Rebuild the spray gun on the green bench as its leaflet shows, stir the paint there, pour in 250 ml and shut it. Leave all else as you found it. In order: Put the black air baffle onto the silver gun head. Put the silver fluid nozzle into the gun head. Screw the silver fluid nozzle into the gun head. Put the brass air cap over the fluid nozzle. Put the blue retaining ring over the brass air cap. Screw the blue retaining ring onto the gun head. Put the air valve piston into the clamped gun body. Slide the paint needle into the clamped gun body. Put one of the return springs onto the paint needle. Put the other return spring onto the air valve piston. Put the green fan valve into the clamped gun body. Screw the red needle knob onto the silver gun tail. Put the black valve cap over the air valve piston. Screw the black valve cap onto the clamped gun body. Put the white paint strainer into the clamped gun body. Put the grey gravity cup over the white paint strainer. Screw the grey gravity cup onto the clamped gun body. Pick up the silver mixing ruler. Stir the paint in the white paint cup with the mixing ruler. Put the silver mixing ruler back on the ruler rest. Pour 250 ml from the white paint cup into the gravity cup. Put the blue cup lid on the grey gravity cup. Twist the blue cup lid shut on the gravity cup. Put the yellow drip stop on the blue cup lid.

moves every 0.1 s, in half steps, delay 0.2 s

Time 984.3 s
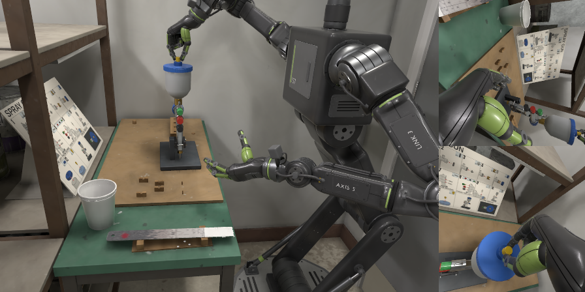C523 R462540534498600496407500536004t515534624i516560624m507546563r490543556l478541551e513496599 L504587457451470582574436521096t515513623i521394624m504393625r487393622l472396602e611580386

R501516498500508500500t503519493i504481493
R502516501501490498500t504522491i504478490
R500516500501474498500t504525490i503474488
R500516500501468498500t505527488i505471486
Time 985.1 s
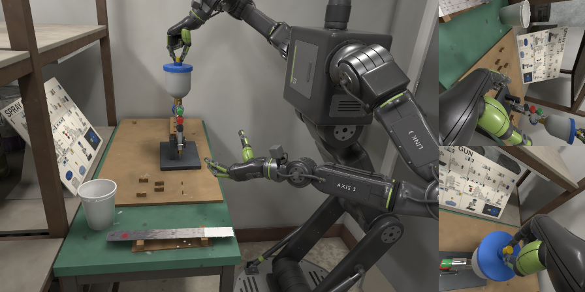C523 R462540534498600496403499525002t515536623i516559624m507546563r490543556l478541551e514498601 L505587457452470582574436521096t515513623i521394624m504393625r487393622l472396602e611580386

R501518498501524498500
R501518498502532496500
R501516498502530496500
R500518500500520496500
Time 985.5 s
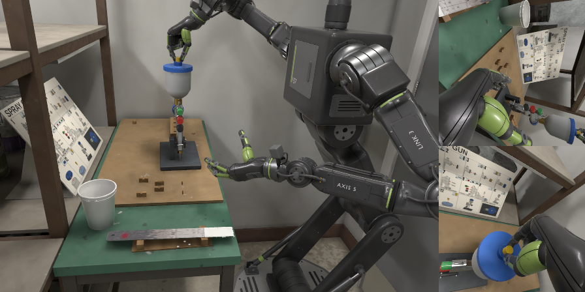C523 R462541534496600496406498535001t514536623i517559624m507546563r490543556l478541551e513498600 L505587457452470582574436521096t515513623i521394624m504393625r487393622l472396602e611580386

hold
R502518501502490496500
R502518501502476496500
R502518501500480496500
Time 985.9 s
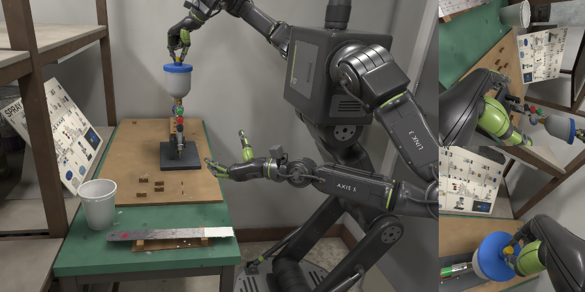C523 R462541533496600496411498545001t512536623i517559624m507546563r490543556l478541551e511496597 L505587457452470582574436521096t515513623i521394624m504393625r487393622l472396602e611580386

hold
hold
R501518498501498498500
hold
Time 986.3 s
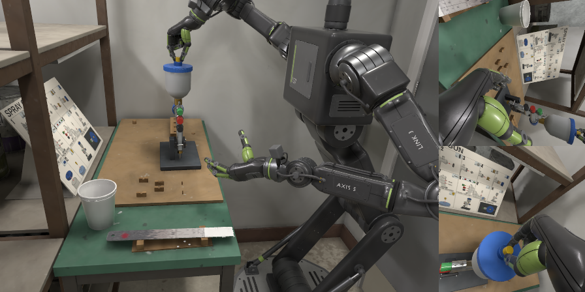C523 R462540534497600496406499535001t513536623i517559624m507546563r490543556l478541551e512498599 L505587457452470582574436521096t515513623i521394624m504393625r487393622l472396602e611580386

R502518501502510496500
R500518500500522496500
R500520500500520496500
hold
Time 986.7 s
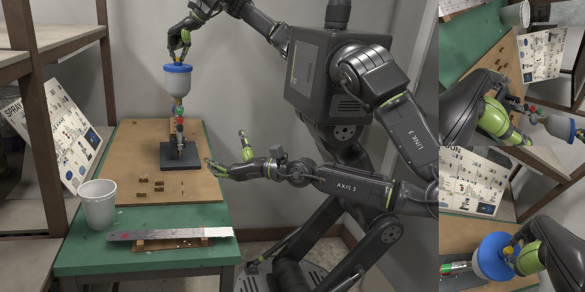C523 R462541534496600496408498540001t512536623i517559624m507546563r490543556l478541551e512497599 L505587457452470582574436521096t515513623i521394624m504393625r487393622l472396602e611580386

R502520501502492496500
R502520501502476496500
R501520503500468496500
R502520501500466496500
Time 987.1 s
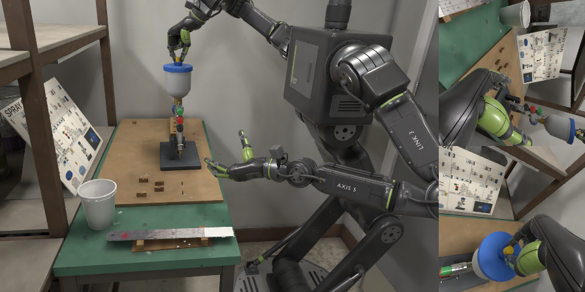C523 R462541533496600496409498541001t512536623i517559624m507546563r490543556l478541551e511497597 L505587457452470582574436520096t515513623i521394624m504393625r487393622l472396602e611580386

R500520500502476496500
R501520498
R501520498500508496500
R501520498500522496500
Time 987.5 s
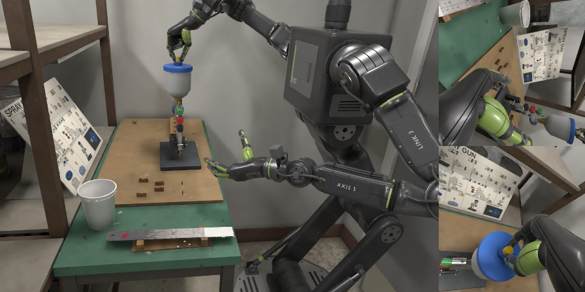C523 R462541534497600496403498524001t513536623i516559624m507546563r490543556l478541551e513500602 L505587457452470582574436521096t515513623i521394624m504393625r487393622l472396602e611580386

R501520498502520496500
hold
hold
hold
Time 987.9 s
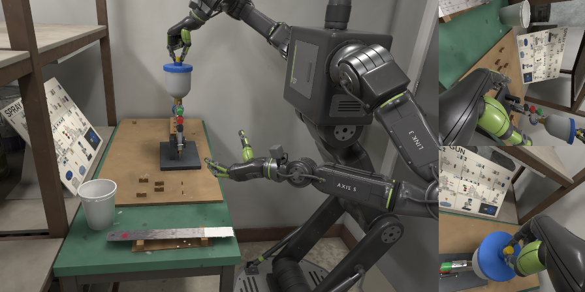C523 R462541533496600496406498534001t512536623i517559624m507546563r490543556l478541551e512499600 L505587457452470582574436521096t515513623i521394624m504393625r487393622l472396602e611580386

hold
hold
hold
hold
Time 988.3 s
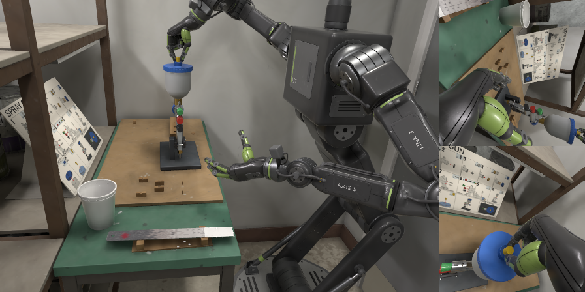C523 R462541533496600496406498535001t512536623i517559624m507546563r490543556l478541551e512498599 L505587457452470582574436521096t515513623i521394624m504393625r487393622l472396602e611580386

hold
hold
hold
hold
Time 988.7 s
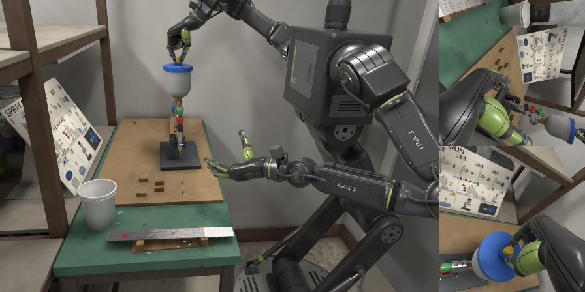C523 R462541533496600496406498535001t512536623i517559624m507546563r490543556l478541551e512498599 L505587457452470582574436521096t515513623i521394624m504393625r487393622l472396602e611580386

hold
R502518501t507529486i505471485
R500508500504500491500t503515495i502485495
R500498500508500488500t500499500i500500501
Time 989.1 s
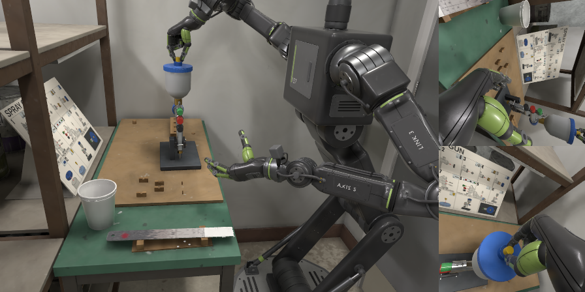C523 R462541533496600496406498535001t512536623i517559624m507546563r490543556l478541551e512498599 L505587457452470582574436521096t515513623i521394624m504393625r487393622l472396602e611580386

R500494500506500492500t500498500i500502500
R502496501504500497500t500497500i500502500
R504492502i500501499
R504490502
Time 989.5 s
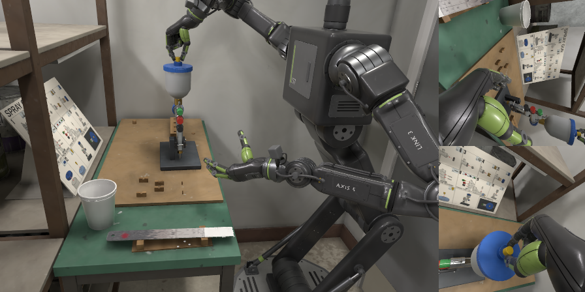C523 R462540533502600500406502535004t512534623i516561625m507546563r490543556l478541551e511497597 L504587457451470582574436521096t515513623i521394624m504393625r487393622l472396602e611580386

R502492501
Rt501498500m500500501r500500501l500500501
Rt501497501i499501501m500499505r500498504l500500503
Rt502497501i499502501m500498507r500499503l500499503
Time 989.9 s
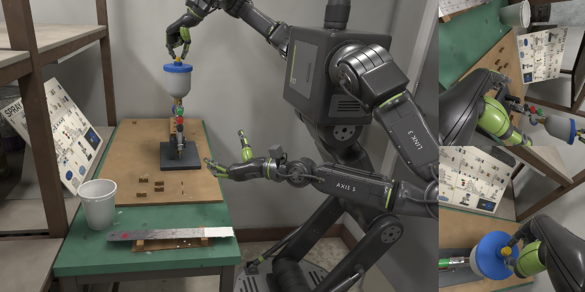C523 R462539534502600500406502535006t512532623i517562624m507546563r490543556l478541551e511496597 L504587457452470582574436521096t515513623i521394624m504393625r487393622l472396602e611580386

Rt502498501m500497505r500498506l501498505
Rt502504501i500497501m499499507r500499507l501498506
Ri500496500
Rt501505500i500495500
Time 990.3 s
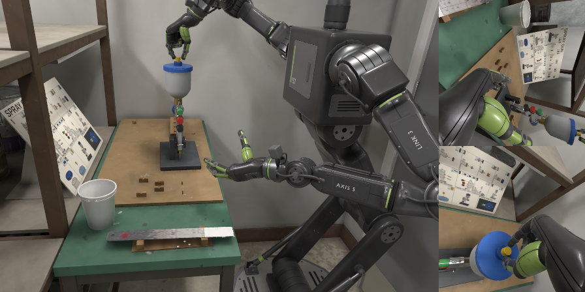C523 R462539534502600500406502535009t514529624i516564625m507543570r490541562l478540556e511496597 L504587457452470582574436521096t515513623i521394624m504393625r487393622l472396602e611580386

Rt500506500i500494500
Rt501507498i501493498
Rt502518493i503482492m500500497r500500498l500500498
Rt504529487i506472486r500500497
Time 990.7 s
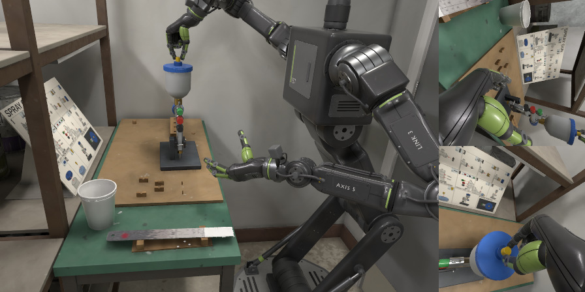C523 R462539534502600500406502535004t515533625i515561626m506543574r490540566l479539559e511496597 L504587457452470582574436521096t515513623i521394624m504393625r487393622l472396602e611580386

Rt504531485i506470484m500500497l501500497
Rt504532485i506469484m500500497r500500497
Rm500500497r500500497l501501497
Rt504532484i506468483m500500497
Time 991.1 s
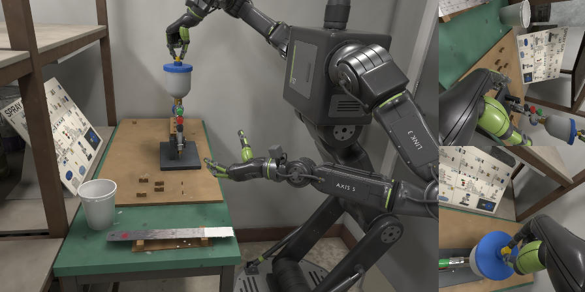C523 R462539534502600500406502535001t515536624i516559625m506544571r490540563l479539557e511496597 L504587457452470582574436521096t515513623i521394624m504393625r487393622l472396602e611580386

Rm500500497r500500497l500500498
Rt505533484i507467482m500500497l500500498
Rm500500497r500501497l500500498
Rm500500497l500501498
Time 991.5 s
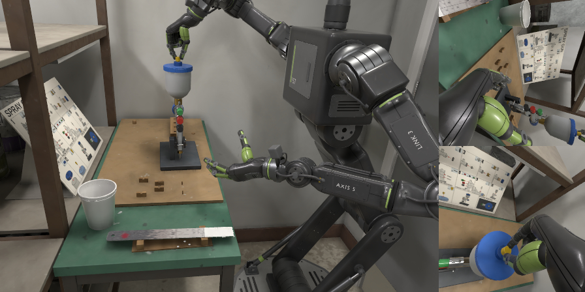C523 R462539534502600500406502535000t514536624i516559625m506544568r490540560l479540554e511496597 L504587457452470582574436521096t515513623i521394624m504393625r487393622l472396602e611580386

hold
Rt505533483i507467482m500501498r499501499l500501499
hold
hold
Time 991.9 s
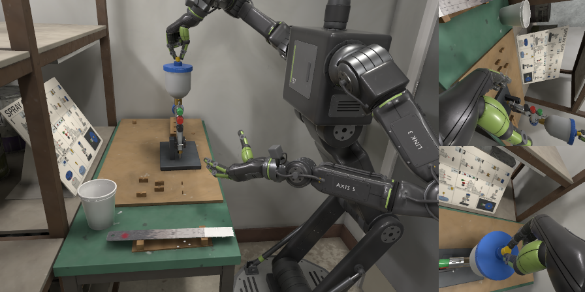C523 R462539534502600500406502535000t515536624i516559625m506544564r490541557l479541552e511496597 L504587457451470582574436521096t515513623i521394624m504393625r487393622l472396602e611580386

Rr500501499l500501499
hold
hold
hold
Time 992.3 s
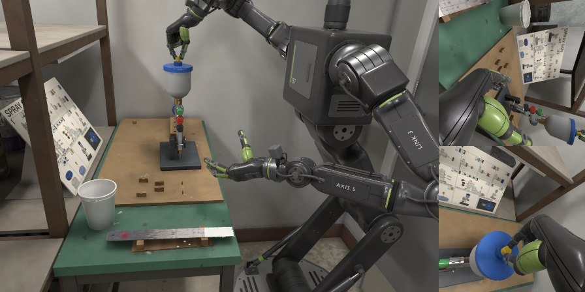C523 R462539534502600500406502535001t515536624i516559625m506545563r490542556l478542551e511496597 L504587457451470582574436521096t515513623i521394624m504393625r487393622l472396602e611580386

hold
hold
hold
hold
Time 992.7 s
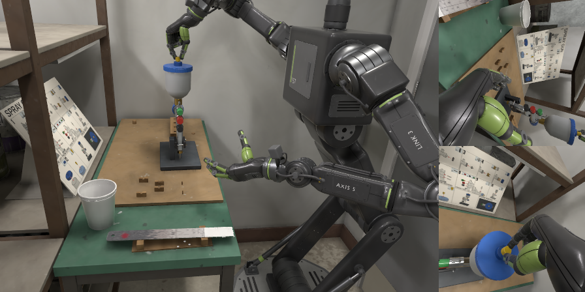C523 R462539534502600500406502535001t515536624i516559625m506545563r490543556l478542551e511496597 L504587457451470582574436521096t515513623i521394624m504393625r487393622l472396602e611580386

R500500500500504500500
R503506499500516500500
R503510499500522500500
R501514498500516500500
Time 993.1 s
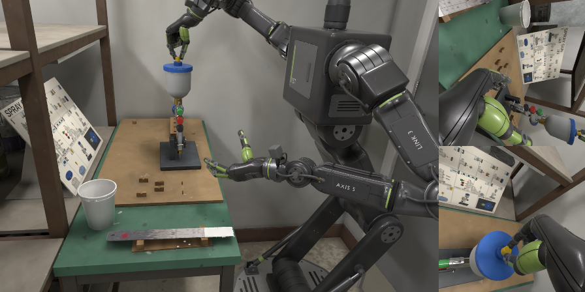C523 R462539534502600500407502537001t515536624i516559625m506545563r490543556l478542551e511496597 L504587457452470582574436521096t515513623i521394624m504393625r487393622l472396602e611580386

R500516500501500498500
R502516501501484498500
R500516500501472498500
R500518500501466498500
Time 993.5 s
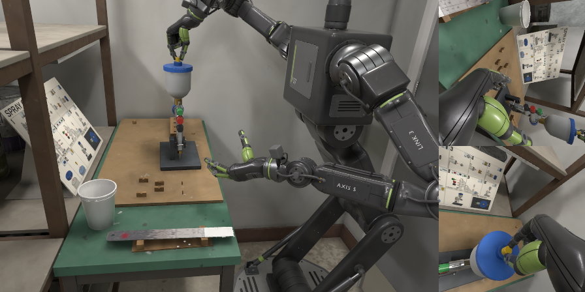C523 R462539534501600500410501543001t514536623i516559625m506545563r490543556l478542551e509496595 L505587457452470582574436520096t515513623i521394624m504393625r487393622l472396602e611580386

R500516500499470497500
hold
R501518498502500496500
R501518498502516496500
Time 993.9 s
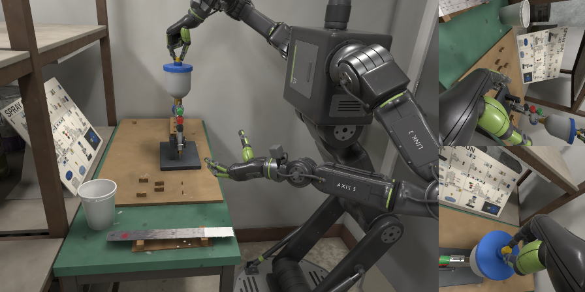C523 R462540534500600500403500524001t515536623i516559625m506545563r490543556l478542551e512499600 L505587457452470582574436521096t515513623i521394624m504393625r487393622l472396602e611580386

R501518498502522496500
hold
hold
hold
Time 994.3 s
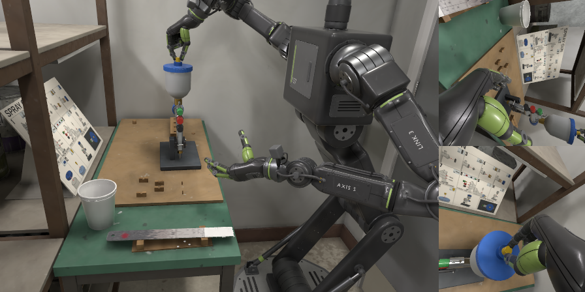C523 R462540534500600500406500534001t513537623i516559625m506545563r490543556l478542551e511498598 L505587457452470582574436521096t515513623i521394624m504393625r487393622l472396602e611580386

hold
hold
hold
hold
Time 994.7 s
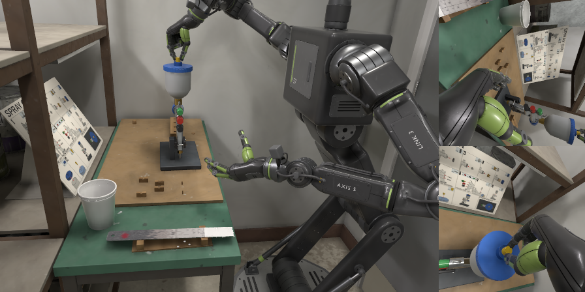C523 R462540534500600500406500534001t513537623i516559625m506545563r490543556l478542551e510498597 L505587457452470582574436521096t515513623i521394624m504393625r487393622l472396602e611580386

hold
hold
hold
hold
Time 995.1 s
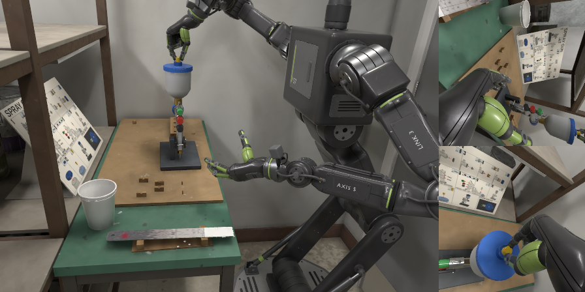C523 R462540534500600500406500534001t513537623i516559625m506545563r490543556l478542551e510498597 L505587457452470582574436521096t515513623i521394624m504393625r487393622l472396602e611580386

hold
hold
hold
hold
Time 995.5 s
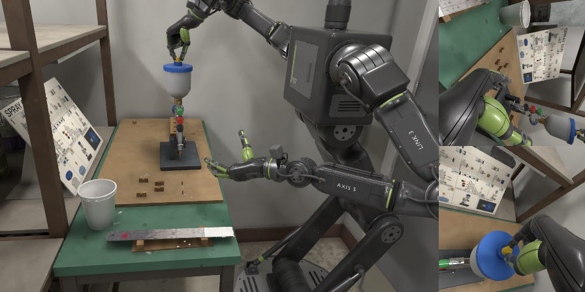C523 R462540534500600500406500534001t513537623i516559625m506545563r490543556l478542551e510498597 L505587457452470582574436521096t515513623i521394624m504393625r487393622l472396602e611580386

hold
hold
hold
hold
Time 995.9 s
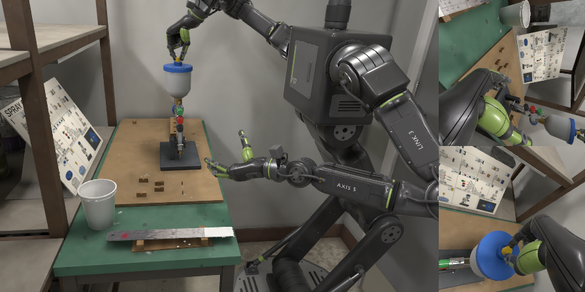C523 R462540534500600500406500534001t513537623i516559625m506545563r490543556l478542551e510498597 L505587457452470582574436521096t515513623i521394624m504393625r487393622l472396602e611580386

hold
hold
hold
hold
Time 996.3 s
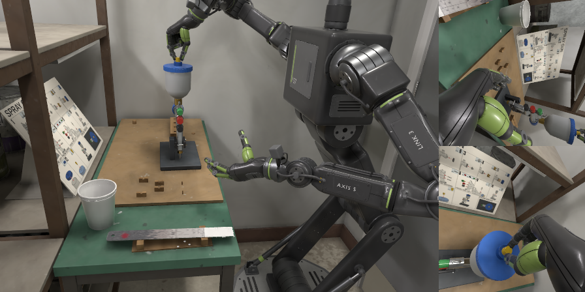C523 R462540534500600500406500534001t513537623i516559625m506545563r490543556l478542551e510498597 L505587457452470582574436521096t515513623i521394624m504393625r487393622l472396602e611580386

hold
hold
hold
hold
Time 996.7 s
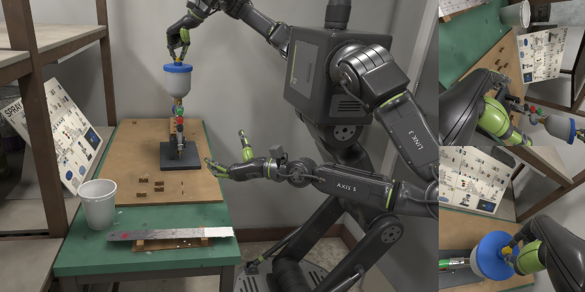C523 R462540534500600500406500534001t513537623i516559625m506545563r490543556l478542551e510498597 L505587457452470582574436521096t515513623i521394624m504393625r487393622l472396602e611580386

hold
hold
hold
hold
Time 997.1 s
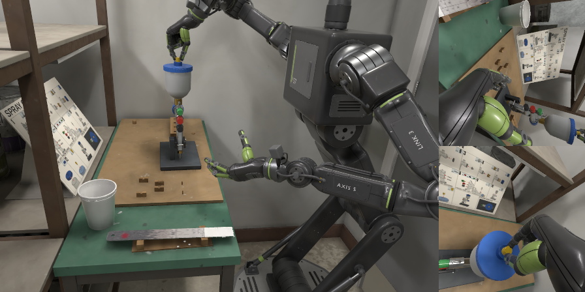C523 R462540534500600500406500534001t513537623i516559625m506545563r490543556l478542551e510498597 L505587457452470582574436521096t515513623i521394624m504393625r487393622l472396602e611580386

R500516500t506531485i507468483
R500506500t503516494i503484494
R500492500t500499500i500501500
R500474500t500498500i500502500
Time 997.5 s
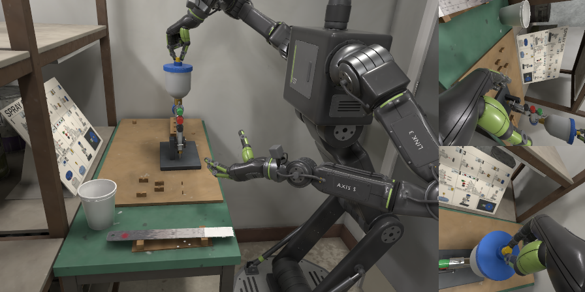C523 R462540534501600500406500534001t513536623i516559625m506545563r490543556l478542551e510498597 L505587457452470582574436521096t515513623i521394624m504393625r487393622l472396602e611580386

R504452502t500496500i499504500
R520438514t501488500i499511500m500500502r500499502l500499502
R540438531t501477501i499522500m500497504r500499504l500499503
R567456553t501479501i500519500m500499507r500497505l501498506
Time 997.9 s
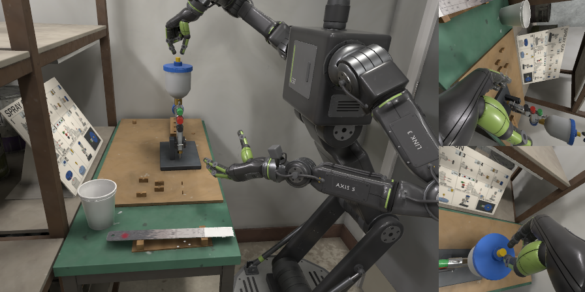C523 R462535534502600501406502534004t513534623i516562625m506545563r490543556l478542551e511496597 L504587457451470582574436521096t515513623i521394624m504393625r487393622l472396602e611580386

R585480567m500500506r500499506l501499503e563518562
R582496565m500501506r500500504e560526559
R566502552t501498500m500500504r500501503l500500502e549528546
R548502537r500500502
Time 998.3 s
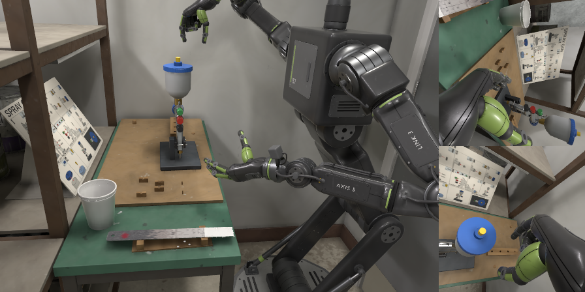C523 R477526545501600500406501534038t514510625i515584625m506544571r490540562l478540556e521496606 L504587457452470582574436520096t515513623i521394624m504393625r487393622l472396602e611580386

R533502523m500500501r500500502
R517500511l500500502
R505500503r500500501
hold
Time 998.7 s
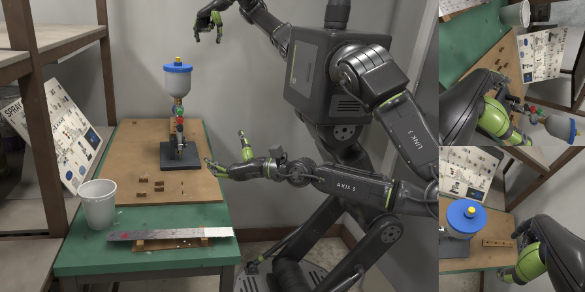C523 R486526553501600500406501534040t515509625i515584625m506543574r490541565l478540558e529502614 L504587457452470582574436521096t515513623i521394624m504393625r487393622l472396602e611580386

R500498500500502500500l501499501
R500498500
R500498500500500500500
hold
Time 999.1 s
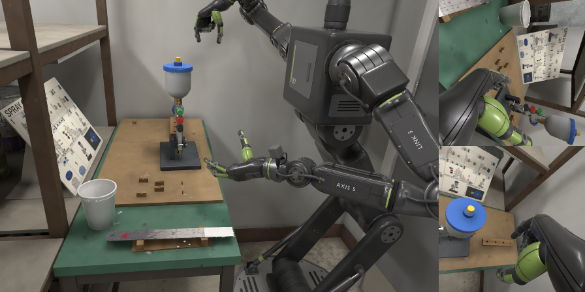C523 R487526553502600500406501535040t515509625i515584625m506543574r490540566l479539559e529502614 L504587457452470582574436521096t515513623i521394624m504393625r487393622l472396602e611580386

hold
hold
hold
R501500498
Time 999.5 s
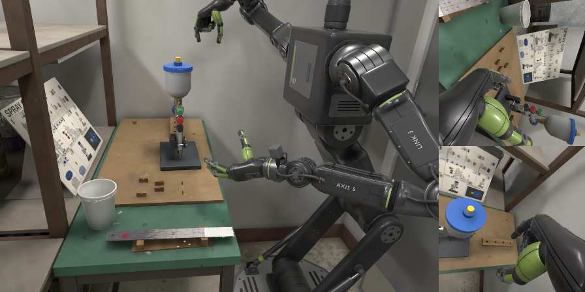C523 R487526553502600500406502535040t515509625i515584625m506543574r490540566l479539560e529502614 L504587457452470582574436521096t515513623i521394624m504393625r487393622l472396602e611580386

hold
hold
R498500499
hold
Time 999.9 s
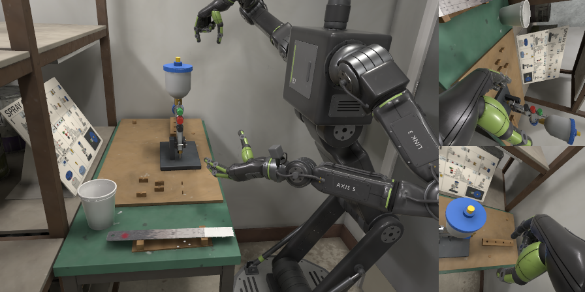C523 R487526553502600500406502535040t515509625i515584625m506543574r490540566l479539560e529502614 L504587457452470582574436521096t515513623i521394624m504393625r487393622l472396602e611580386

hold
hold
hold
hold
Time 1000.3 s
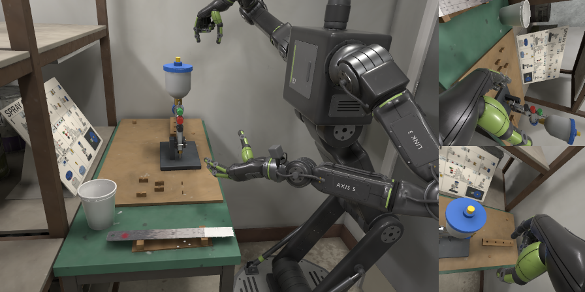C523 R486526553502600500406502535040t515509625i515584625m506543574r490540566l479539560e529502614 L504587457452470582574436521096t515513623i521394624m504393625r487393622l472396602e611580386

hold
hold
hold
hold
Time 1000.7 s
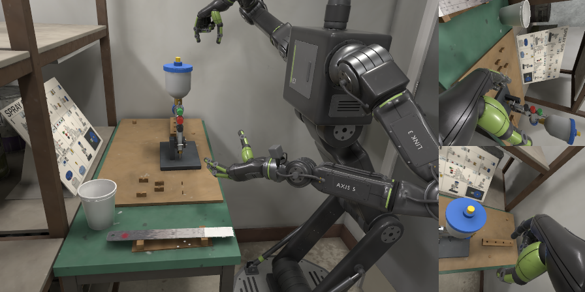C523 R486526553502600500406502535040t515509625i515584625m506543574r490540566l479539560e529502614 L504587457452470582574436521096t515513623i521394624m504393625r487393622l472396602e611580386

hold
hold
hold
hold
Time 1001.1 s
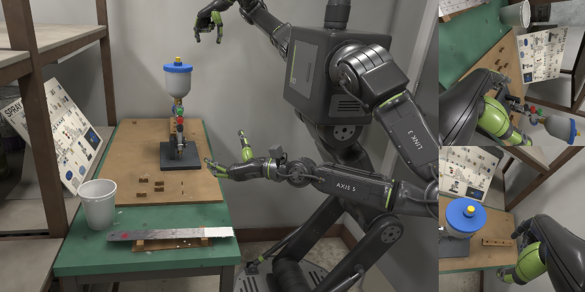C523 R486526553502600500406502535040t515509625i515584625m506543574r490540566l479539560e529502614 L504587457452470582574436521096t515513623i521394624m504393625r487393622l472396602e611580386

hold
hold
hold
hold
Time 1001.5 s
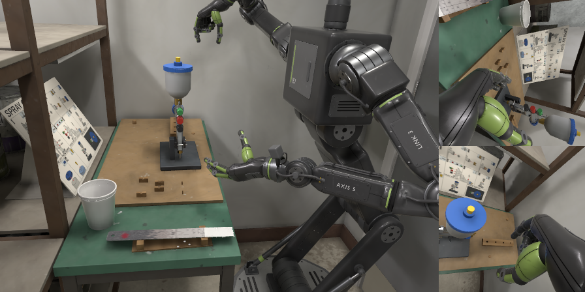C523 R486526553502600500406502535040t515509625i515584625m506543574r490540566l479539560e529502614 L504587457452470582574436521096t515513623i521394624m504393625r487393622l472396602e611580386

hold
hold
hold
hold
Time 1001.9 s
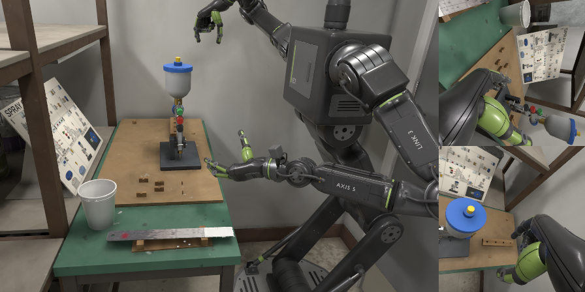C523 R486526553502600500406502535040t515509625i515584625m506543574r490540566l479539560e529502614 L504587457452470582574436521096t515513623i521394624m504393625r487393622l472396602e611580386

hold
hold
hold
hold
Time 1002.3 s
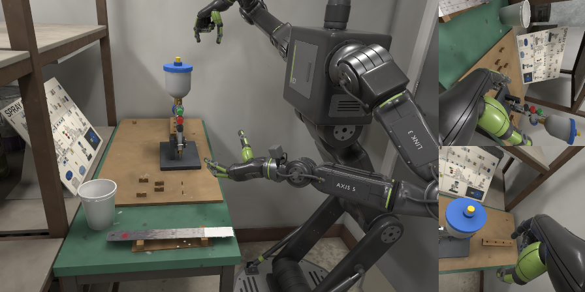C523 R486526553502600500406502535040t515509625i515584625m506543574r490540566l479539560e529502614 L504587457452470582574436521096t515513623i521394624m504393625r487393622l472396602e611580386

hold
hold
hold
hold
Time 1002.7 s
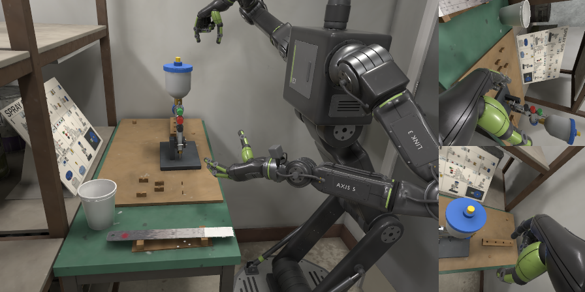C523 R486526553502600500406502535040t515509625i515584625m506543574r490540566l479539560e529502614 L504587457452470582574436521096t515513623i521394624m504393625r487393622l472396602e611580386

hold
hold
hold
hold
